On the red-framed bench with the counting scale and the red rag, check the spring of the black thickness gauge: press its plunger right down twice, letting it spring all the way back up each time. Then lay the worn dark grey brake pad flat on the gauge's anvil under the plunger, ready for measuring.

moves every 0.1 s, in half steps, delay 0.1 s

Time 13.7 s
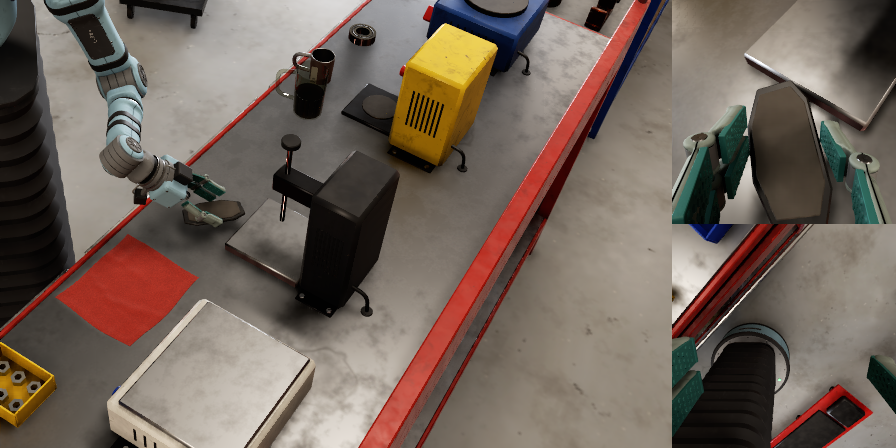C547 R335758416500600500404500473120e320718472 L478801532570569518511514402057e425766580

L576496478499540498500
L578496477499540498500
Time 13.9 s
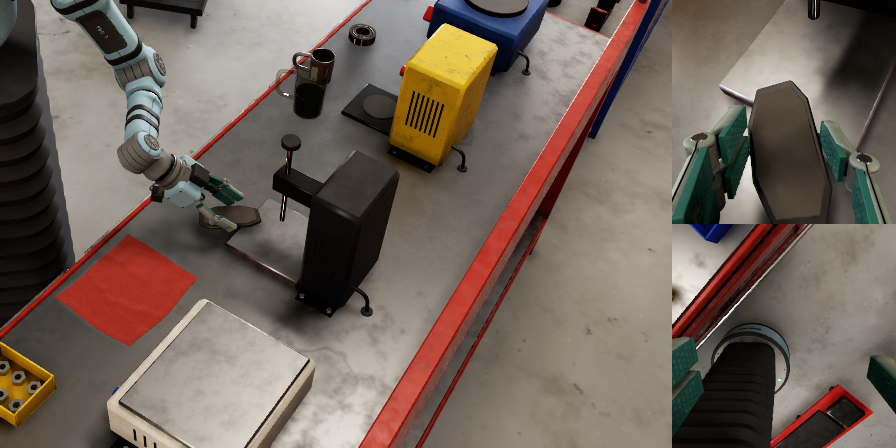C547 R335758416500600500404500473120e320718472 L487801529572569508498514401057e434762583

L574496479498538501500
L569498482498532501500
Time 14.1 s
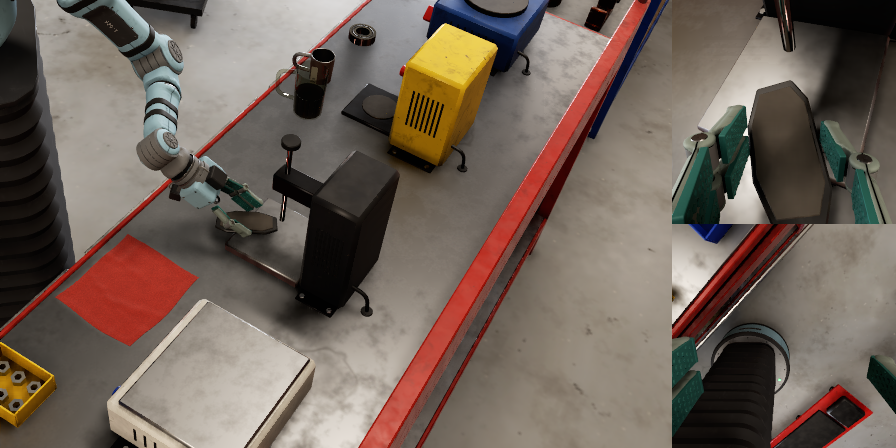C547 R335758416500600500404500473120e320718472 L495801527573569497484514402057e442756587

L560498481500522500500
L547502486500512500500
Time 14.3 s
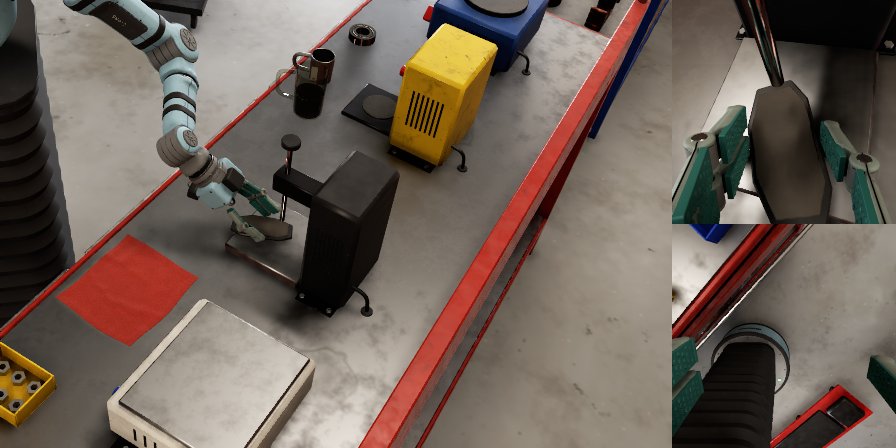C547 R335758416500600500404500473120e320718472 L503801525572569489473513405057e449750589

L537504489
L522504491
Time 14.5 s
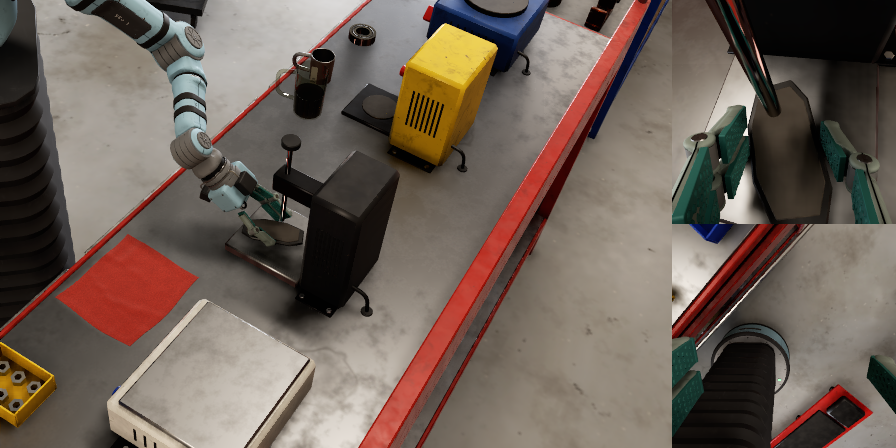C547 R335758416500600500404500473120e320718472 L508802523571569487470513405057e452748588

L512506496
L504506498
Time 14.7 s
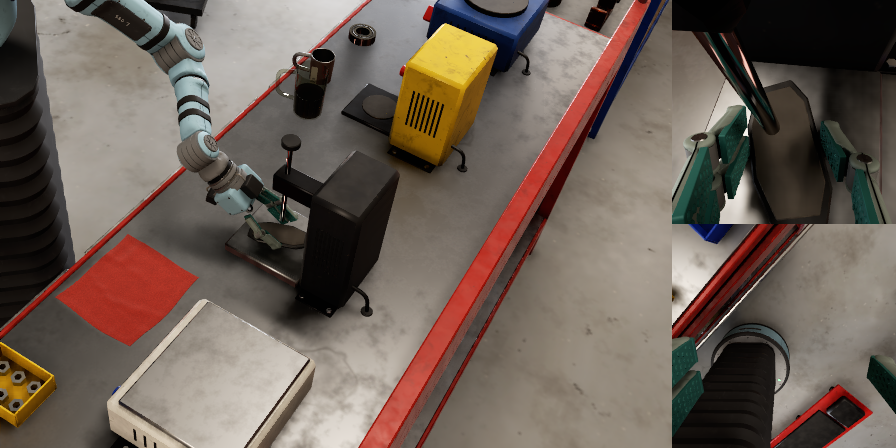C547 R335758416500600500404500473120e320718472 L510803522571569487470513406057e453748586

L500504500
hold
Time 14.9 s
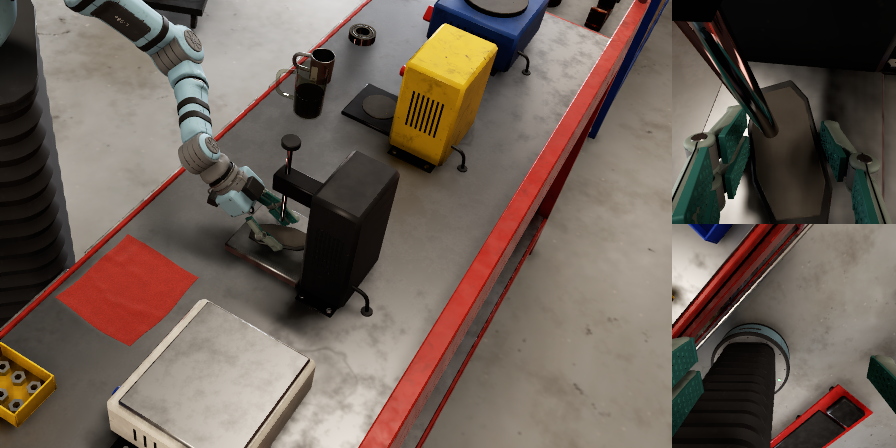C547 R335758416500600500404500473120e320718472 L511804522571569487470513406057e452749585

L498500501
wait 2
L500500500500500500523
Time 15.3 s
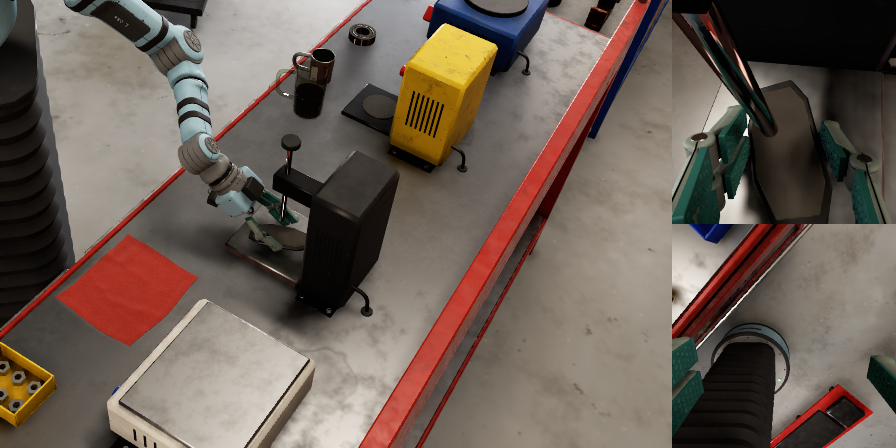C547 R335758416500600500404500473120e320718472 L511804522571569487470513406057e452749585

hold
hold
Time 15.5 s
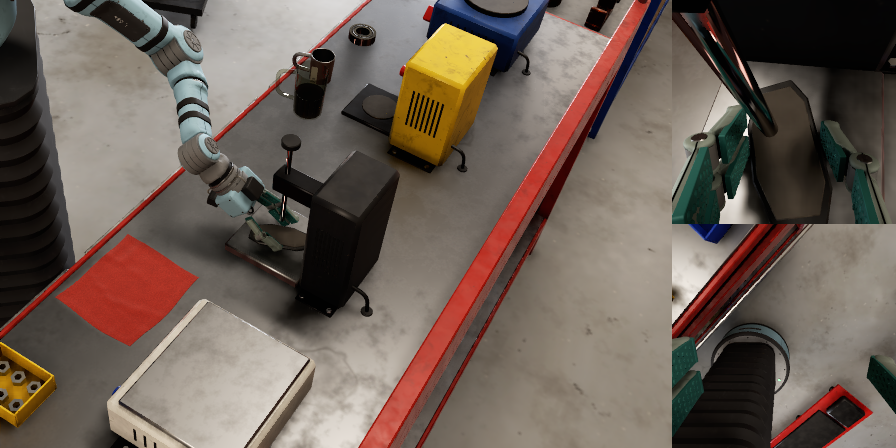C547 R335758416500600500404500473120e320718472 L511804522571569487470513406060e452749585

hold
hold
